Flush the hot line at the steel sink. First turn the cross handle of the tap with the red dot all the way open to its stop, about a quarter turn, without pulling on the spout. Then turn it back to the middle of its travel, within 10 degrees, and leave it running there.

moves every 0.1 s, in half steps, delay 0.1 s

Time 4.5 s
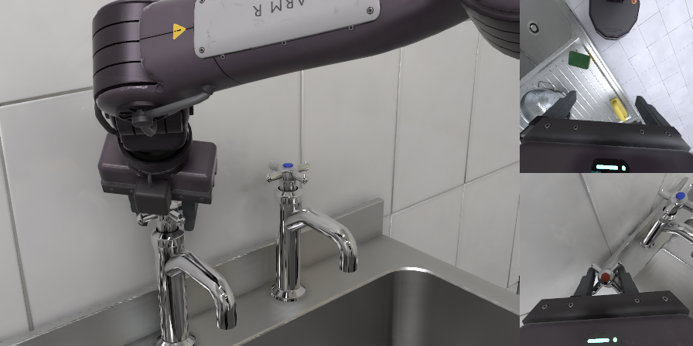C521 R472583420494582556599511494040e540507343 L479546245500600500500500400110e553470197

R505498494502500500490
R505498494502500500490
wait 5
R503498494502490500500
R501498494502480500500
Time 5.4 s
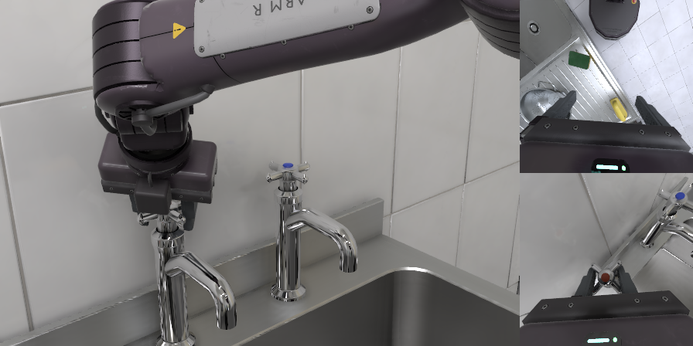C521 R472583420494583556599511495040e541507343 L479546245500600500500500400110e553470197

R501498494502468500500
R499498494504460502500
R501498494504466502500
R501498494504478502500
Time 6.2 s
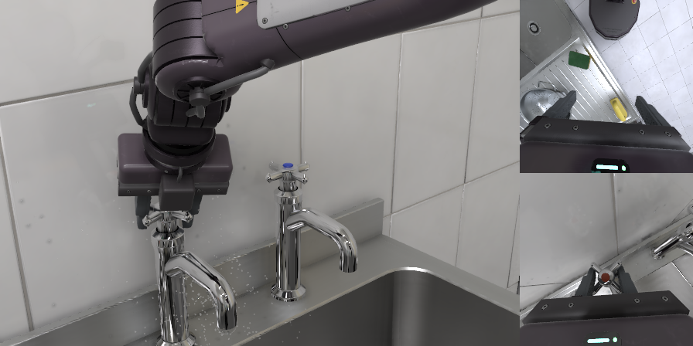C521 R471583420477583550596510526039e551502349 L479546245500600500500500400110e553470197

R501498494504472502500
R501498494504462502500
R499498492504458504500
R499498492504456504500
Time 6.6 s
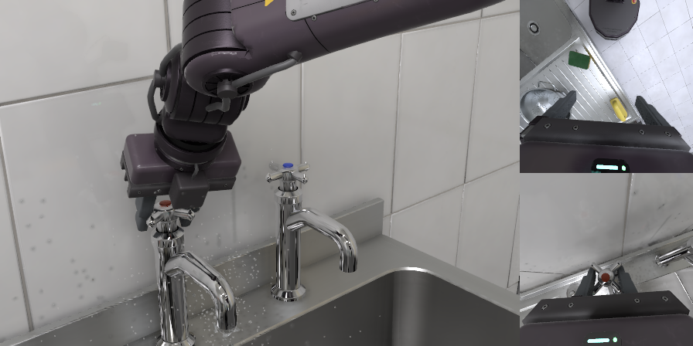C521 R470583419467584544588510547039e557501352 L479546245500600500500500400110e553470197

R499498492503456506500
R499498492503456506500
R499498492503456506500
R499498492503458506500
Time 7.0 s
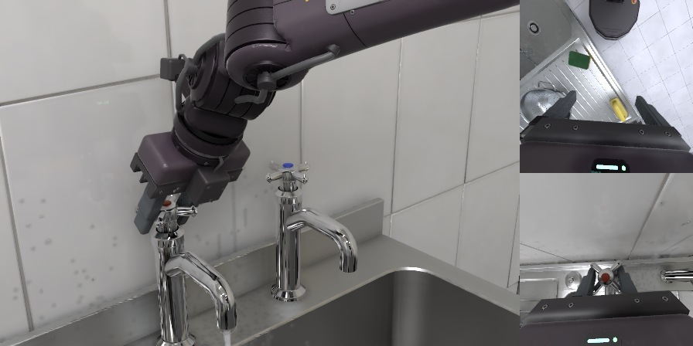C521 R470583419455584532570510571039e563501355 L479546245500600500500500400110e553470197

R501498490501458506500
R501498490501456508500
R501498490501456508500
R501498490501458508500
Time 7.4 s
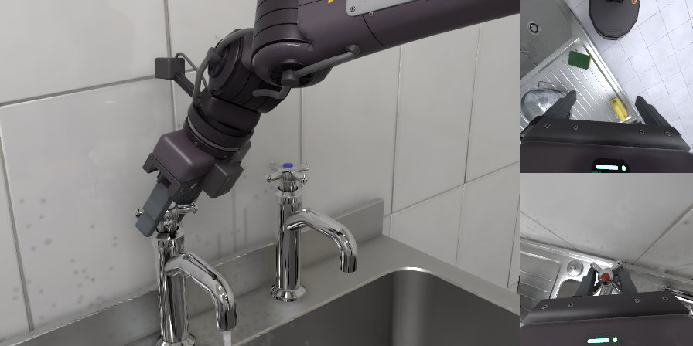C521 R469583418448584517546510588039e565503357 L479546245500600500500500400110e553470197

R501498490501460508500
R503498490499462508500
R503498490499468508500
R503498492499476508500
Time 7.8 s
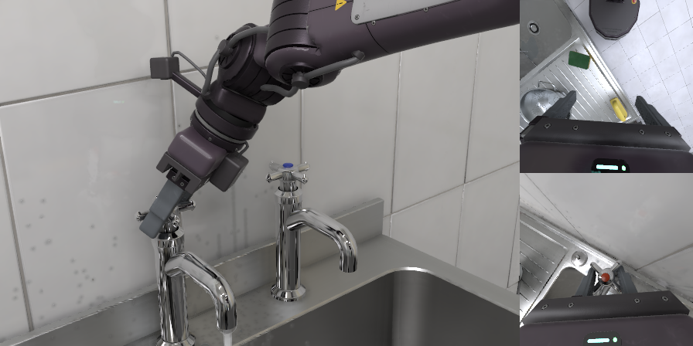C521 R469583417445584504523510597039e564506358 L479546245500600500500500400110e553470197

R503498492499482508500
R503498492499486508500
R503498492499488508500
R503498492499486506500
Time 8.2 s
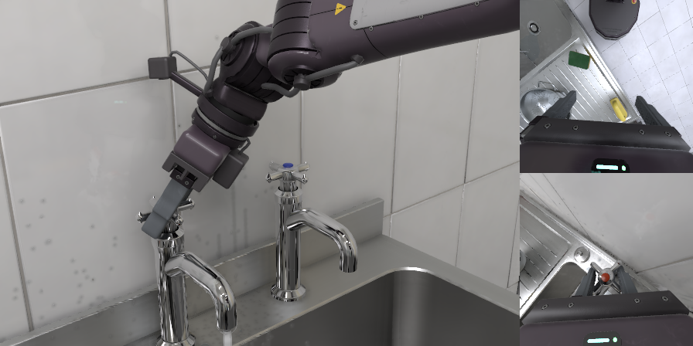C521 R469583417445584500516510598039e563508358 L479546245500600500500500400110e553470197

R503498492499482506500
R503498492499478506500
R504498498500500500500
hold
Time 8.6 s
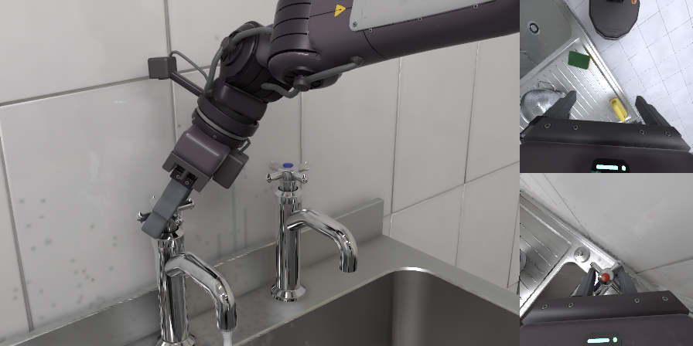C521 R469583417446584500516510598039e563508358 L479546245500600500500500400110e553471197

hold
hold
hold
hold
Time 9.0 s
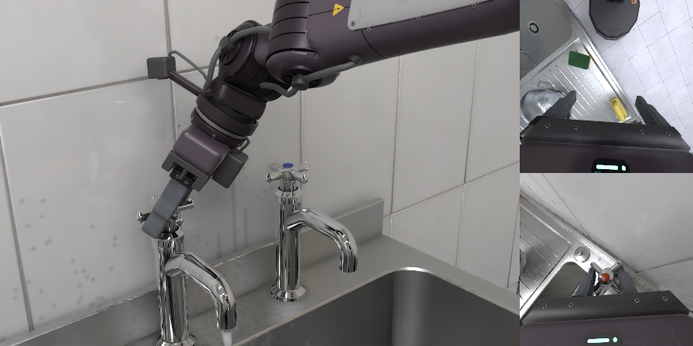C521 R469583417446584500516511598039e563508358 L479546245500600500500500400110e553471197

hold
hold
hold
hold
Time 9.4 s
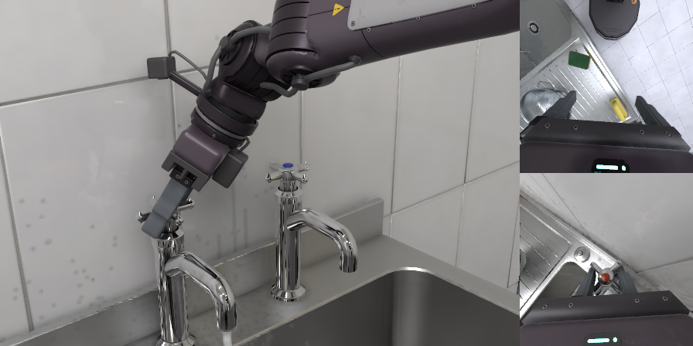C521 R469583417446584500516511598039e562508358 L479546245500600500500500400110e553471197

hold
R504498498502508502500
R504498500502520502500
R504498502502534502500
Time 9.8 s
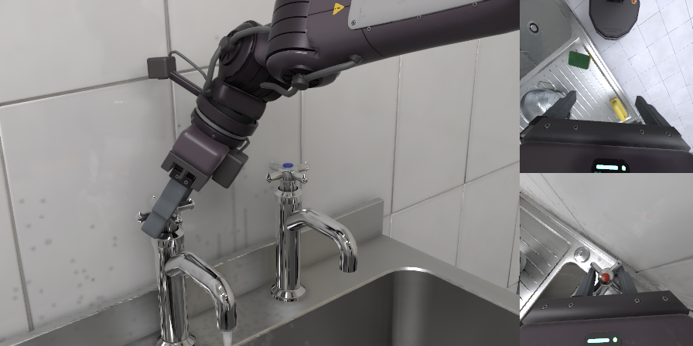C521 R469583417446584503521510597039e563507357 L479546245500600500500500400110e553470197

R506498503502542502500
R506498503502542502500
R506498503502542502500
R506498503502542502500
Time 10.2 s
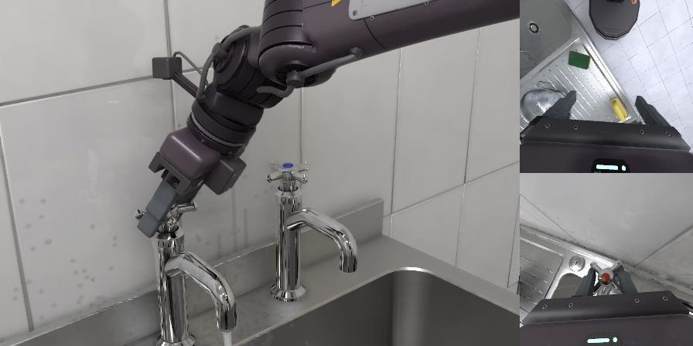C521 R469583418449584518548510587039e564503356 L479546245500600500500500400110e553470197

R506498503502542502500
R506498503502542502500
R506498503502540500500
R506498501502534502500
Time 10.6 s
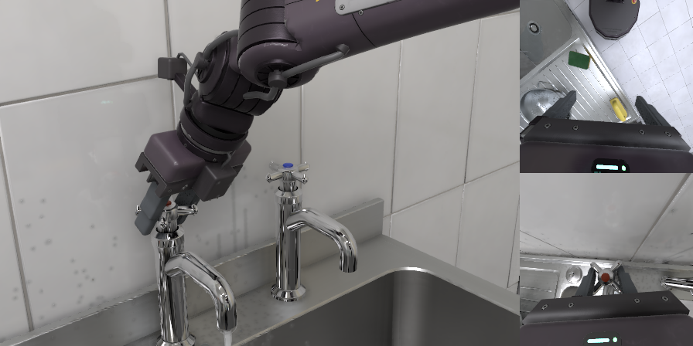C521 R470583419457584532571510569039e562501355 L479546245500600500500500400110e553470197

R506498501502526502500
hold
hold
hold
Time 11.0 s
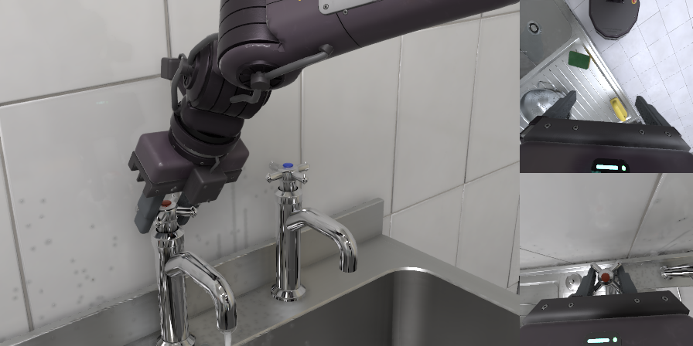C521 R470583419460584536578510562039e561501354 L479546245500600500500500400110e553470197

hold
hold
hold
hold
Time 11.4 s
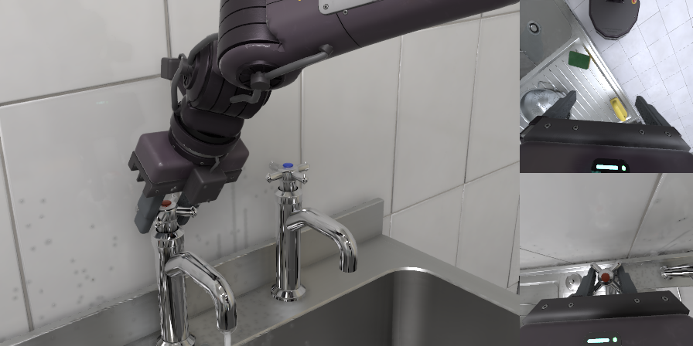C521 R470583419460584536578510562039e561501354 L479546245500600500500500400110e553470197

hold
R504496496500500500500
hold
hold
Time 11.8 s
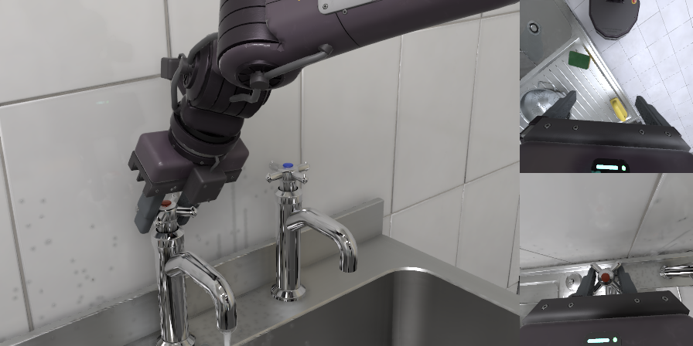C521 R470583419460585536578511562039e561501354 L479546245500600500500500400110e553470197

hold
R504496498502500500521
hold
hold
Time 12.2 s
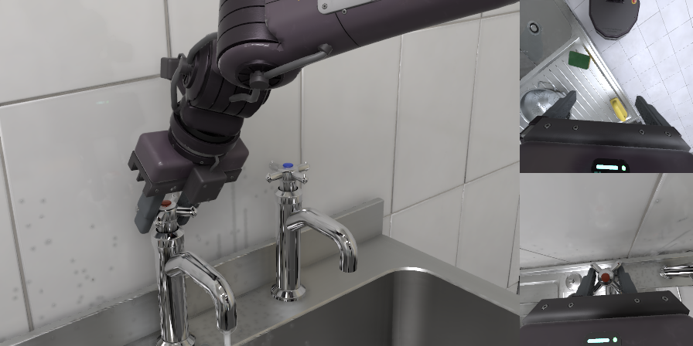C521 R470583419461585536578510561044e560501354 L479546245500600500500500400110e553470197

hold
R502496496
R509480491502502502500
R520458482
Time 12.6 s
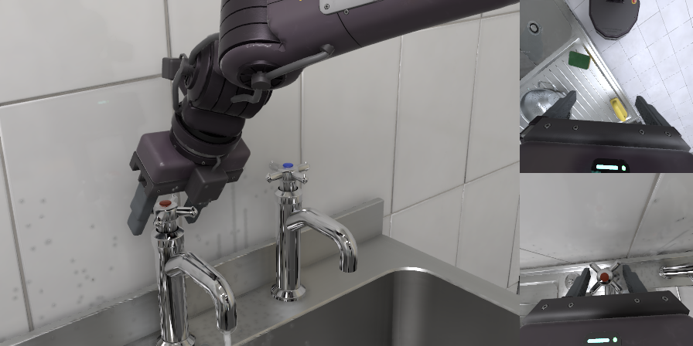C521 R471582419460584537579510561060e562500354 L479546245500600500500500400110e553470197

R534434470502502500500
R543416463
R540420464
R531438471
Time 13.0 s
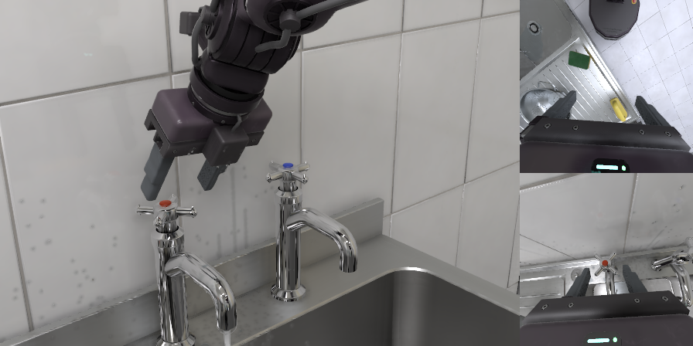C521 R478566412460583538579510560060e573491352 L479546245500600500500500400110e553470197

R518466482
R507488493
hold
hold
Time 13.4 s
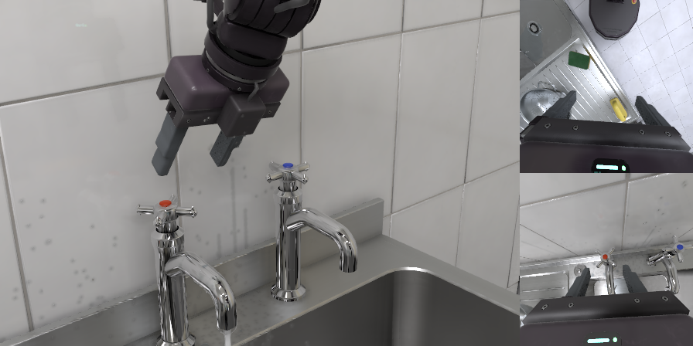C521 R480562410461584538579510560060e576489351 L479546245500600500500500400110e552471197

hold
hold
R504494496
R503494494
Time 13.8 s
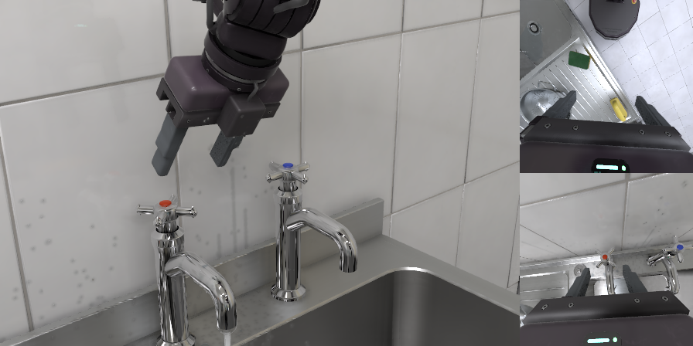C521 R480562410461584538579510560060e576488351 L479546245500600500500500400110e553470197

hold
hold
hold
hold
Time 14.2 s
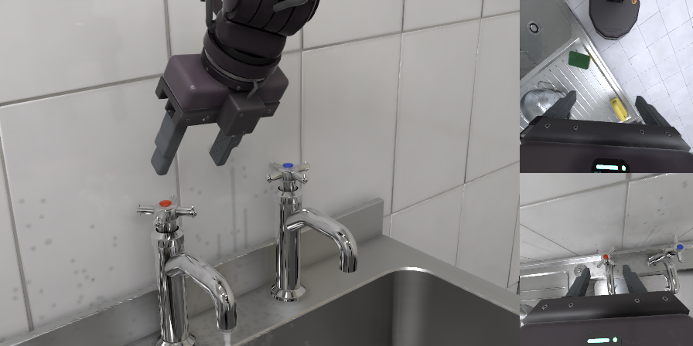C521 R480561410461584538579510560060e576488351 L479546245500600500500500400110e552471197

hold
hold
hold
hold
